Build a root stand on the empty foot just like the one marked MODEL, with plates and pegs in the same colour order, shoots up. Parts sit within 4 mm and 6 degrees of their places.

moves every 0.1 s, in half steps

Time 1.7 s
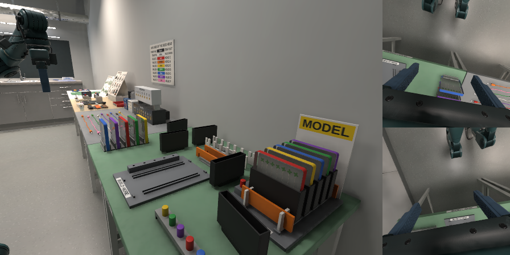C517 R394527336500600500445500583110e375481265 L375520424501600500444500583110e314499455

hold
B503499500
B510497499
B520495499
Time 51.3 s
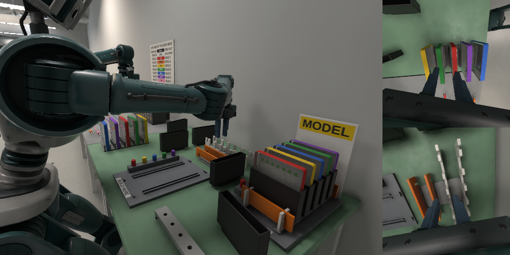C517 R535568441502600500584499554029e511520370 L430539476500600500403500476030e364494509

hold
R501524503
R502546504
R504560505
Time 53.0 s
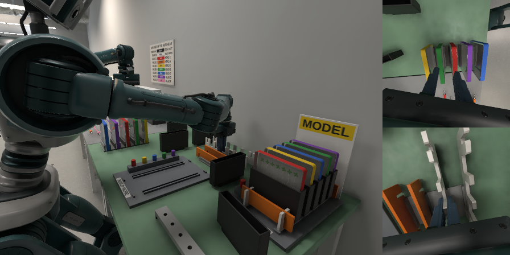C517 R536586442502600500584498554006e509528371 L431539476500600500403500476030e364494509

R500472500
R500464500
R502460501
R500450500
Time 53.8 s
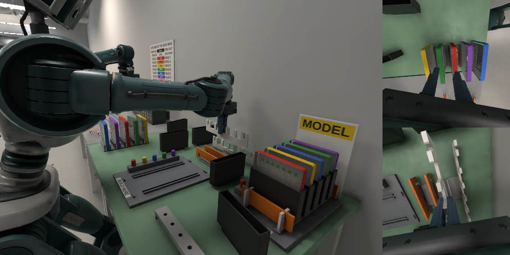C517 R534562441503600500587498550006e512517369 L431539476500600500403500476030e364494509

R471460462501530498500
R467490457498534499500
R466508459498536499500
R466516459499536497500
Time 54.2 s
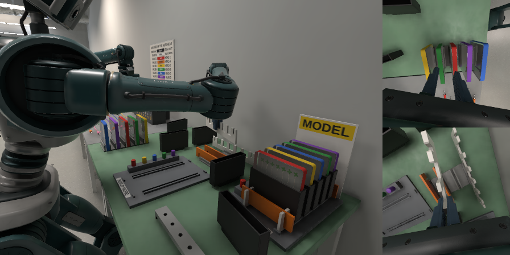C517 R527558432504600499596496527006e516517359 L431539476500600500403500476030e364494509

R466516459499536497500e510504455
R466516459498536499500e508502458
R466516459498536499500e505510464
R466518456498536499500e504514463
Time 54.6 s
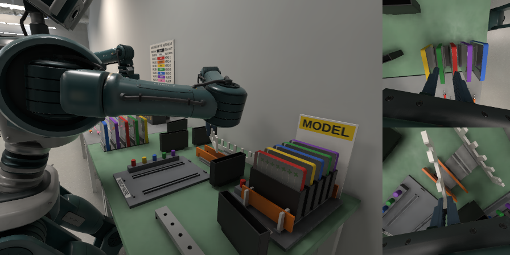C517 R520562423506600498600494500006e517519350 L431539476500600500403500476030e364494509

R467516457499536497500
R467516457498534496500
R466516459497534498500e504488465
R466516459498536499500
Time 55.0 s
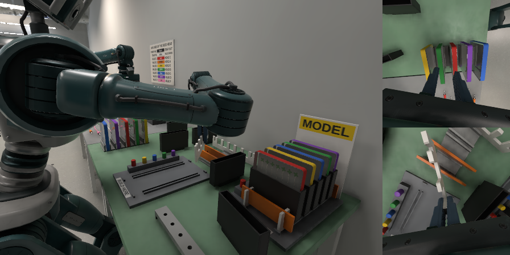C517 R512566413507600496596492474006e518520342 L431539476500600500403500476030e364494509

R466514459498536499500
R465516458497536498500
R466518456497536498500
R466518456498536499500
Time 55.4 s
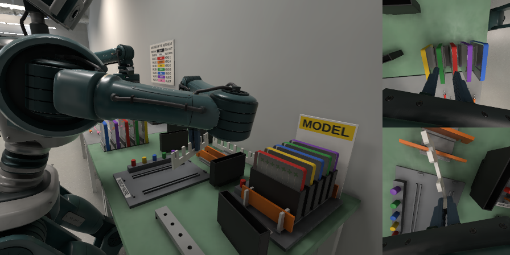C517 R505569404507599493585490449006e518521335 L431539476500600500403500476030e364494509

R465516458498536499500
R466516459497534498500
R466518459497534498500
R466522459497534498500
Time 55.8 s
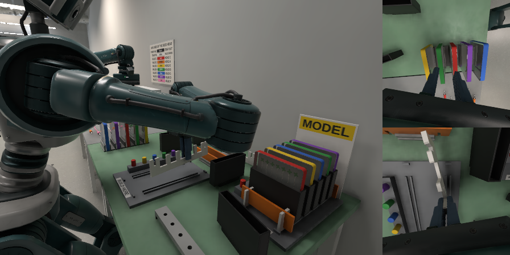C517 R497573395506599490568488428006e517524329 L431539476500600500403500476030e364494509

R469528463497532501500
R479536473497522501500
R489536484498514499500
R495522492
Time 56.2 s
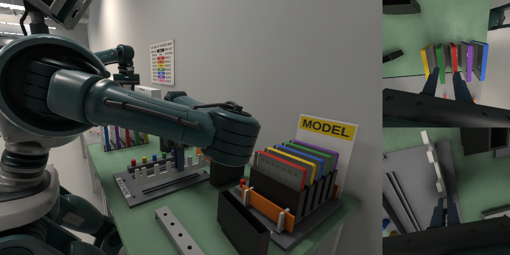C517 R492580389505599487554487417006e516528325 L431539476500600500403500476030e364494509

R498508496
hold
hold
R497502498499500502500
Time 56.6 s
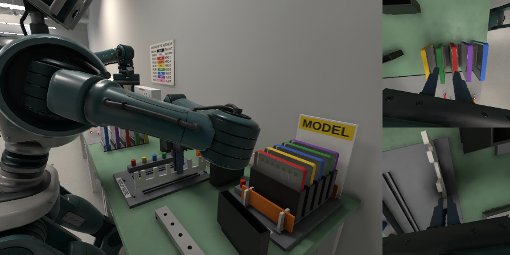C517 R491581388505599487554487417006e515529325 L431539476500600500403500476030e364494509

R495506497501500503500
R497508498
R498506499
R499506502
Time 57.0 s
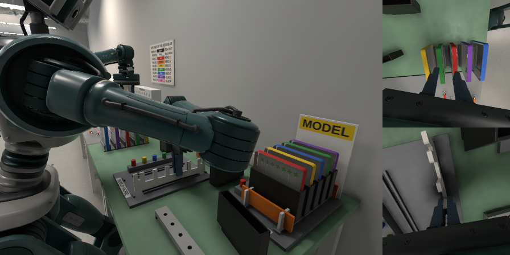C517 R491583388504599487554488417006e515529324 L431539476500600500403500476030e364494509

R499508502
R498508503
R495506504
R496506502506500506500
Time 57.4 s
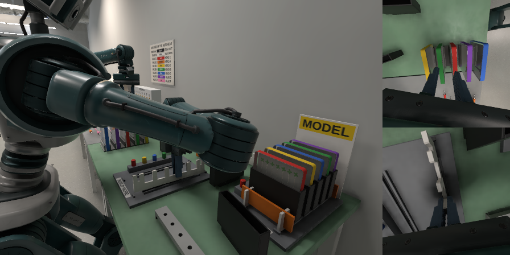C517 R490584388504599488554488417006e515530325 L431539476500600500403500476030e364494509

R503504499513500510500
R504502500515500509500
R505504499513500505500
R504506498509500501500
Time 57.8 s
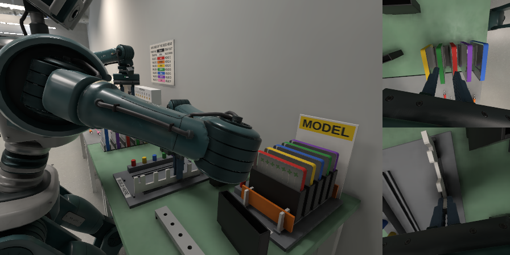C517 R491585388498600498554500416006e513530317 L431539476500600500403500476030e364494509

R503506499504500498500
R503506499500500496500
R503506499
R503504499501500498500
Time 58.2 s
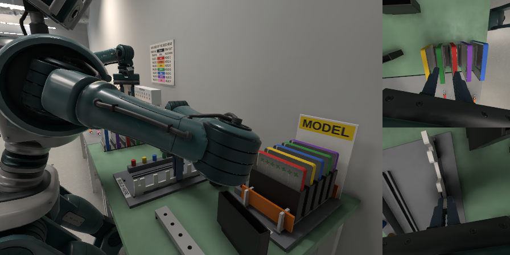C517 R491586388500600500554500416006e513530316 L431539476500600500403500476030e364494509

hold
hold
R503504499498500499516
hold
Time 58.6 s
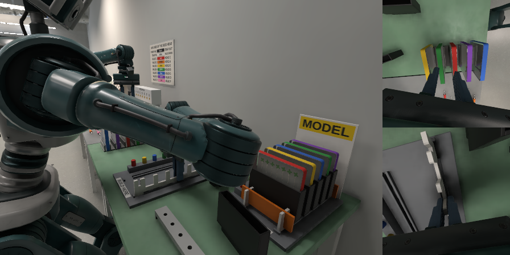C517 R491586388500600500554500416014e513530316 L431539476500600500403500476030e364494509

hold
hold
R500496500
R500476500
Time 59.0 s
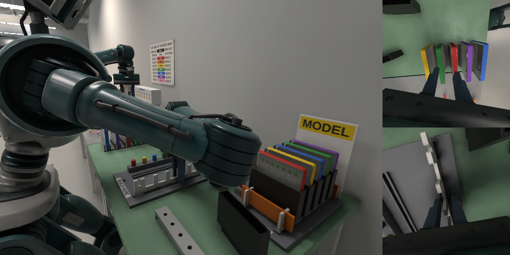C517 R491585388500600500554500416022e513531316 L431539476500600500403500476030e364494509

R498454499
R500442500e509468505
R503440502500498500500
R517456515500488500500
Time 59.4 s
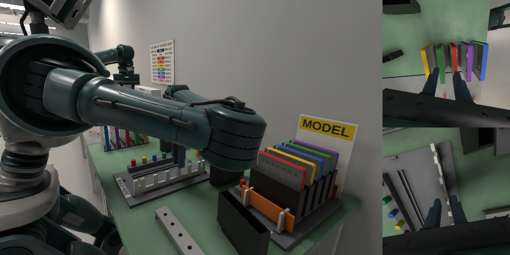C517 R492573388501600500556500417022e514525317 L431539476500600500403500476030e364494509

R532478528499476502500
R542492539499468502500
R547498542500464500508
R547500542500462500500
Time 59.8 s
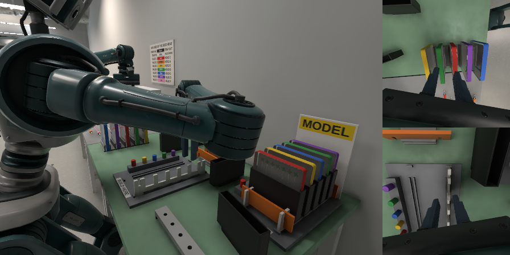C517 R501572397500600499574499433030e516523323 L431539476500600500403500476030e364494509

R547500542500464500500
R547500542500464500500
R547500542500464500500
R547500542503462499500
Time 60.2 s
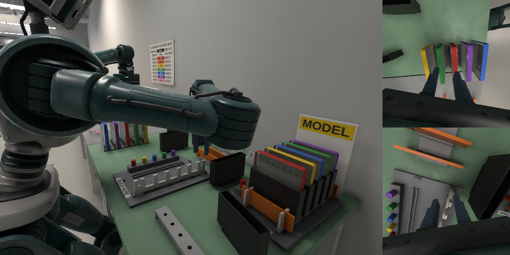C517 R512571406500600499590499456030e517523331 L431539476500600500403500476030e364494509

R547500542503462499500
R545500541500464500500
R547500542500464500500
R547500542501464498500
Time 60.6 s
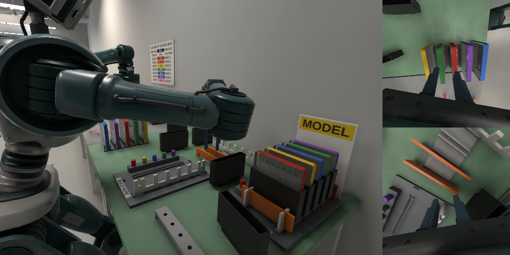C517 R522571415500600499599500483030e518522340 L431539476500600500403500476030e364494509

R547500542501464498500
R547500542501462498500
R547500542501462498500
R545500541501464498500
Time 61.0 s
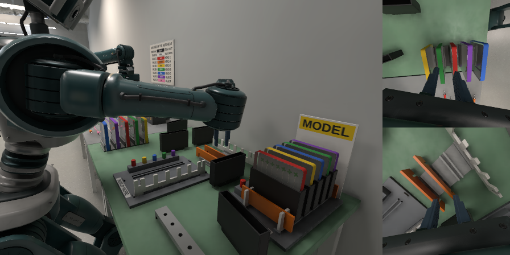C517 R533571424501600499599499511030e517520350 L431539476500600500403500476030e364494509

R545500541500464500500
R546500544500464500500
R546500544503464499500
R544504540503464499500
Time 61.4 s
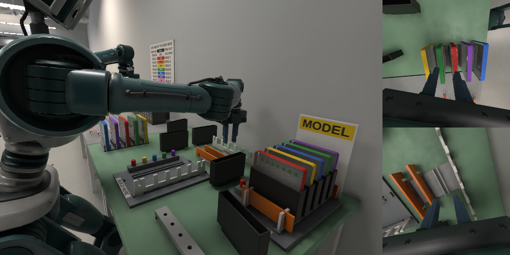C517 R543571434501600499593499537030e514518363 L431539476500600500403500476030e364494509

R543506537501466498500
R533510531501474498500
R522512522501482498500
R511508509501490498500
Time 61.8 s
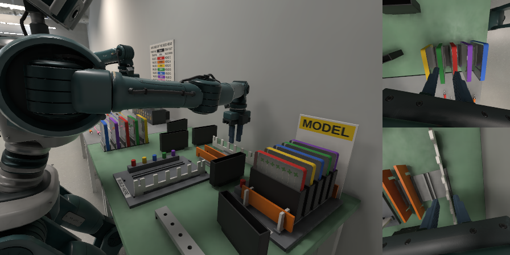C517 R550573440502600500585499553030e509517376 L431539476500600500403500476030e364494509

R503502502
hold
hold
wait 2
R503516499
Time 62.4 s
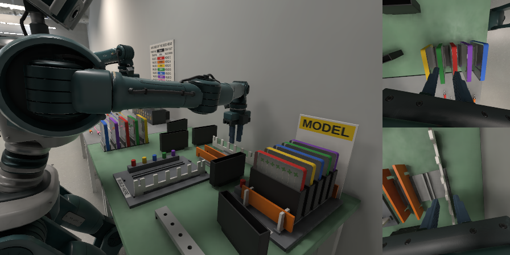C517 R550573440502600500584498554030e508517376 L431539476500600500403500476030e364494509

R504532500
R503542499
R500542500
R500538500
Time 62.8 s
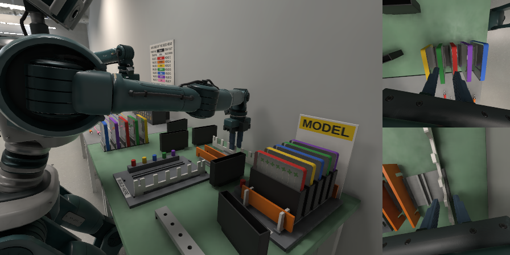C517 R550581439502600500584498554030e507521378 L431539476500600500403500476030e364494509

R500530500500500500489
R500522500
R500512500
hold
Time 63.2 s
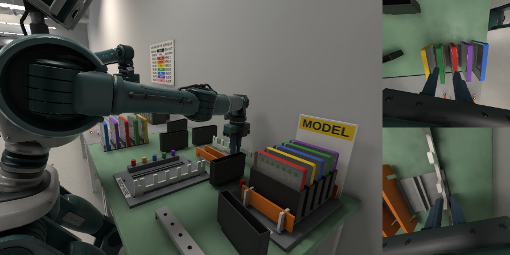C517 R550586440502600500584498554019e506523379 L431539476500600500403500476030e364494509

hold
R502500501500500500481
hold
hold
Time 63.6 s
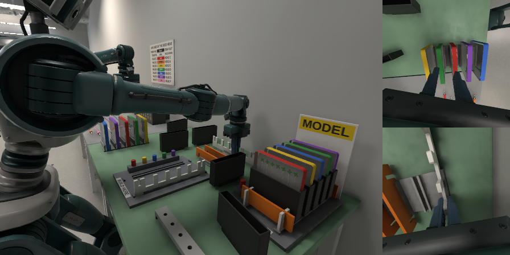C517 R551586440502600500584498554006e506523379 L431539476500600500403500476030e364494509

hold
R500496500
R500484500
R500470500
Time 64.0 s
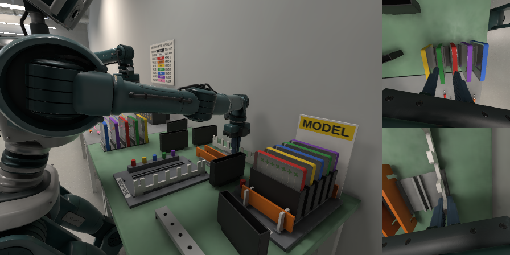C517 R551585440502600500584498554006e506523379 L431539476500600500403500476030e364494509

R500464500
R498464499500498500500
R487460495500492500500
R472456488501482498500
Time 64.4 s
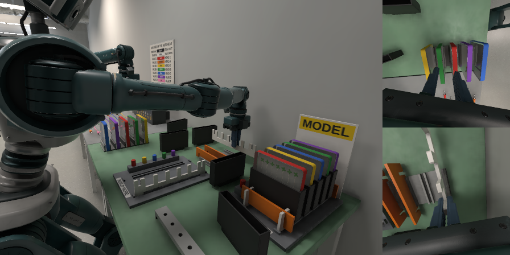C517 R549577439502600500583498556006e509519375 L431539476500600500403500476030e364494509

R458466480501472498500
R449480477501466498500
R444490476501464498500
R443494475501464498500
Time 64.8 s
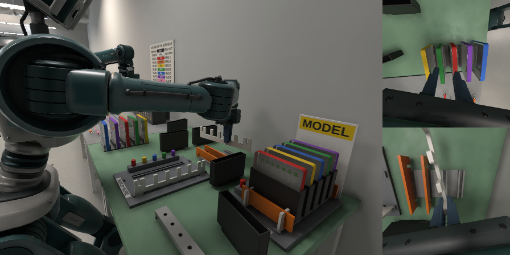C517 R539572435505600501567496574006e515518362 L431539476500600500403500476030e364494509

R443494475501464498500
R443496475500464500500
R443496475502464501500
R443496475503464499500
